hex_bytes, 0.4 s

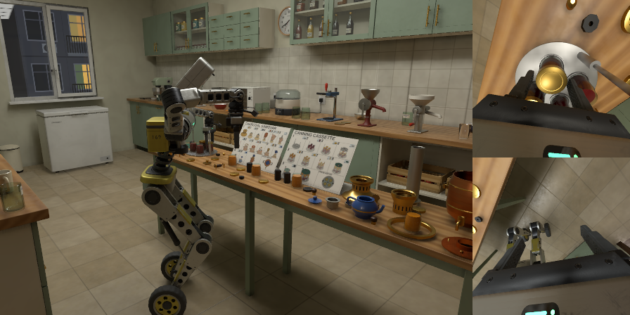R -2 315 1491, 0 100 0, 3 0 -100, 110. L -208 529 2534, 0 100 0, -49 0 -87, 67. Base. Camera 616, 0 25 97, 100 1 0

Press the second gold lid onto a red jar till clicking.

8008008008008008000007FE8027A5800800800652800800800
